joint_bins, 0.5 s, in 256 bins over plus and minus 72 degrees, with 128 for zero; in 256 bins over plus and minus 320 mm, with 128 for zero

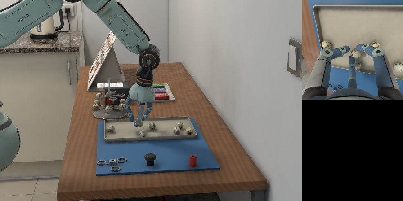R joints 24 45 89 18 50 20, 477 -167 56, -8 24 -97, 54 -81 -24, 23, tips 0 -17 146, 18 9 146, -19 9 147. Torso joints 290. Base. Camera -391 -1524 637, 54 79 -30, 82 -57 -1

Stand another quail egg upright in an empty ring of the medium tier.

113 119 127 102 152 114 14 128 128 128 128 128 128 128 128 128 128 128 128 128
